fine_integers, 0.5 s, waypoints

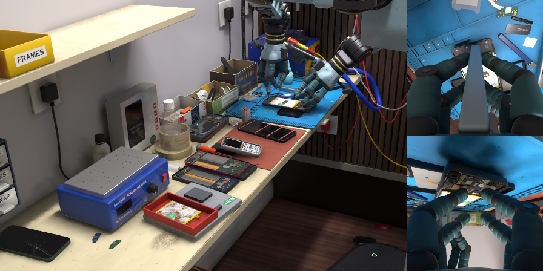R 377 -26 44, 54 46 -70, -65 76 0, 14, tips 19 -15 131, 19 15 131, -19 15 131, -19 -14 131. L 482 -13 76, 2 3 -100, -8 -100 -3, 7, tips 18 12 131, 19 -11 131, -19 -5 130, -19 6 130. Base. Camera -528 1255 645, 66 -62 -42, -70 -71 -5
37726,-2574,4376,-8299,22260,3428,1405,1858,-1545,13089,1857,1480,13067,-1857,1455,13084,-1857,-1444,13093,48228,-1254,7564,-31055,1249,-248,682,1838,1219,13065,1857,-1083,13096,-1857,-456,12972,-1857,553,13037,0,0,0

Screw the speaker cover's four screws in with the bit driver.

37778,-2677,3750,-8296,22351,3423,1605,1956,-1593,13132,1857,1676,13267,-1857,1491,13096,-1857,-1480,13105,49980,636,7025,-24124,19758,-332,0,1818,-261,12452,2057,1518,11600,-1857,1520,11806,-1857,-1552,11827,-6,-8,-1
